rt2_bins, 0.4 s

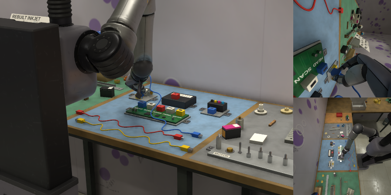R 477 57 76, 70 1 -72, 0 100 1, 6, tips 14 27 105, 13 53 105, 5 37 56, -8 35 49. Base. Camera -834 -946 611, 76 57 -32, 59 -81 -3

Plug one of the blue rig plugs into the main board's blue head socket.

0 128 128 126 128 128 128 255 128 128 128 128 128 128 128 128 128 128 128 128 128 128 128
